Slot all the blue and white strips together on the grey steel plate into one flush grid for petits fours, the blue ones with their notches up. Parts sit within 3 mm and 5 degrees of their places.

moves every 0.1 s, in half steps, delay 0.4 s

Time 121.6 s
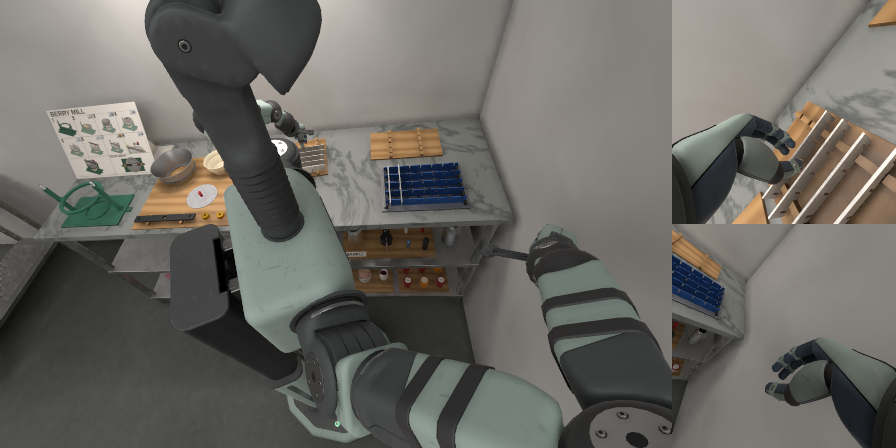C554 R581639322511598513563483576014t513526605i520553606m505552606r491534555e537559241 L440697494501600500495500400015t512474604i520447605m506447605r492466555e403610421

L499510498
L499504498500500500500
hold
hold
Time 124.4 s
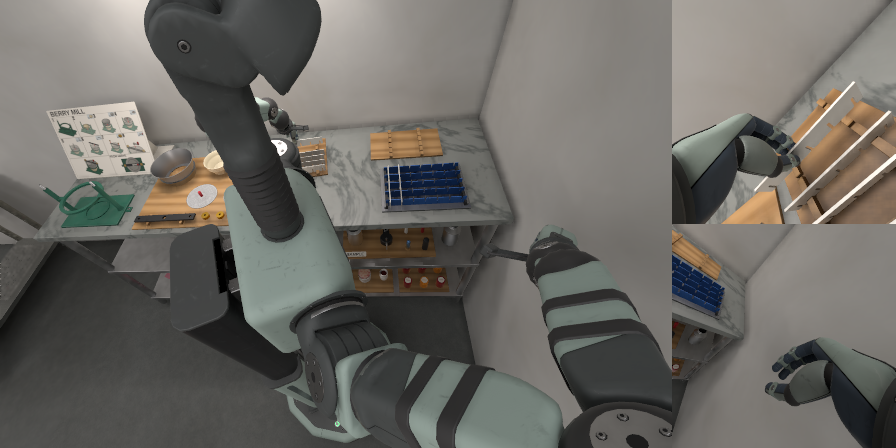C554 R581639321511598513563483575014t513526605i520553606m505552606r491534555e537559241 L434696498500600500506500400000t512468605i520456605m505456605r492465553e404610422

L507494492500502500500
L520492486500508500500
L549492473500522500500
L578492459500536500500
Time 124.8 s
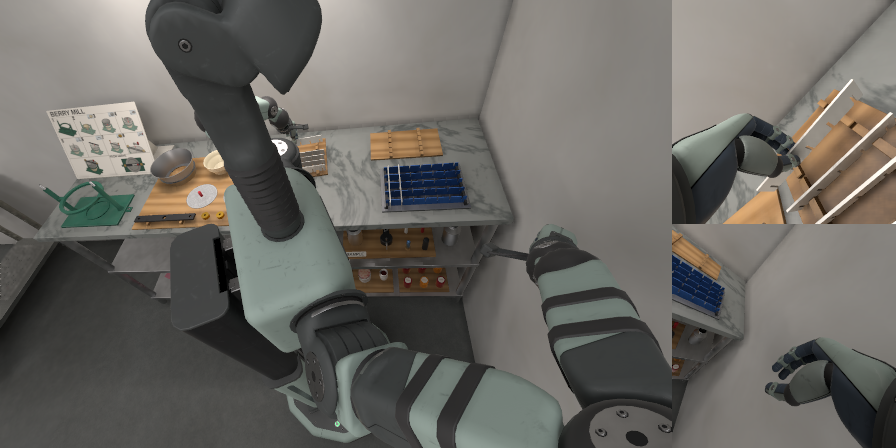C554 R581639322511598513563483575014t513526605i520553606m505552606r491534555e537559241 L433696498500600500506500400000t512468605i520456605m506456606r492465553e404610422

L599494447500544500500
L608496442500548500500
L613498440499550498500
L615498439499552498500
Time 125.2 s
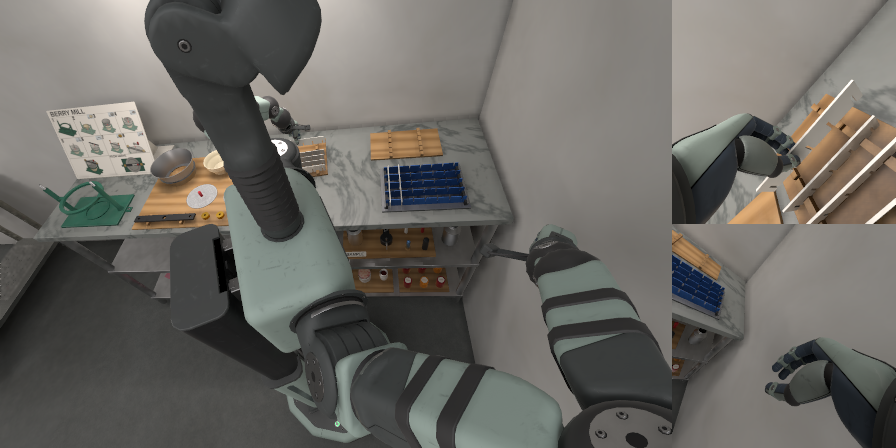C554 R581639322511598513563483575014t513526605i520553606m505552606r491534555e537559241 L438694496500600500499500400000t512468605i520456605m506456606r492465553e403610421

L613498440499550498500
L614498442500550500500
L614498442500550500500
L615498439499552498500
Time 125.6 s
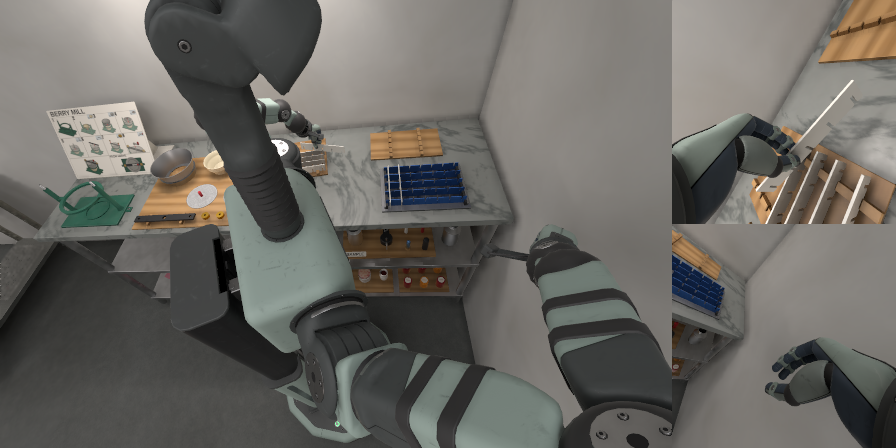C554 R581639322511598513563483575014t513526605i520553606m505552606r491534555e537559241 L463694482500600500462500408000t512468605i520456605m506456606r492465553e406609423

L615498439499552498500
L613498440500550500500
L611498441500550500500
L613498440498550501500
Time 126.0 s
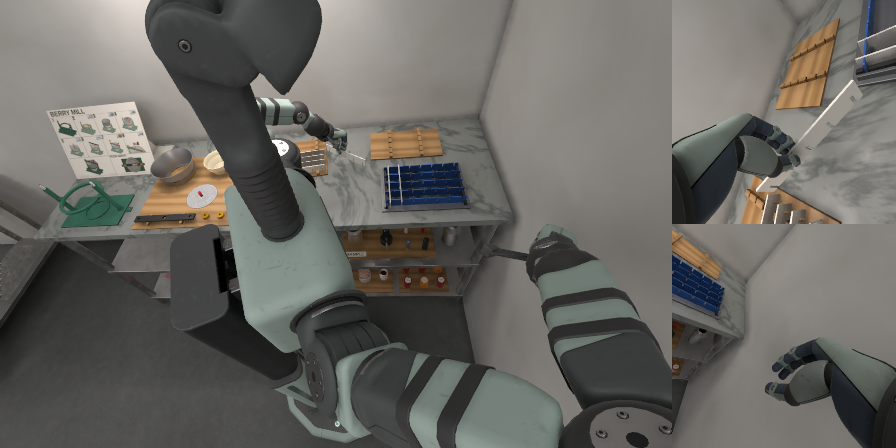C554 R581639322511598513563483575014t513526605i520553606m505552606r491534555e537559241 L484694472500600500435500424000t512468605i520456605m506456606r492465553e412610428

L613498440500550500500
L609498442499548498500
L602498445499546498500
L592498450500540500500
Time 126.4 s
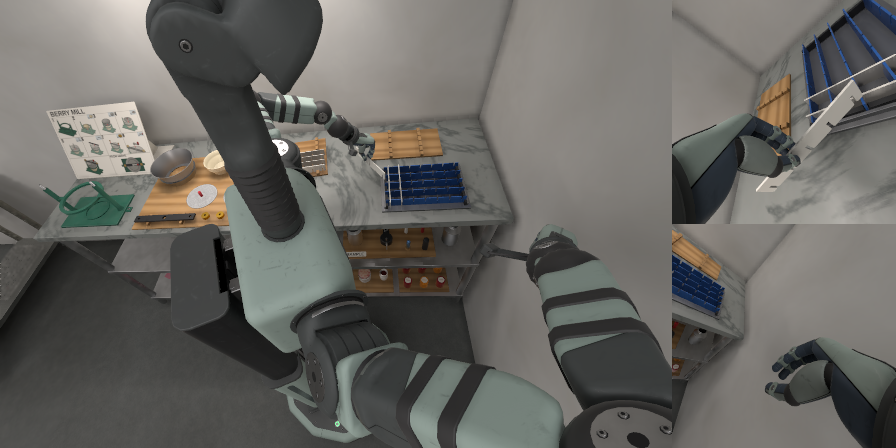C554 R581639322511598513563483575014t513526605i520553606m505552606r491534555e537559241 L511694457500600500409499458000t512468605i520456605m506456606r492465553e429613437

L572504460500532500500
L550510471500522500500
L525510483500514500500
L511506490
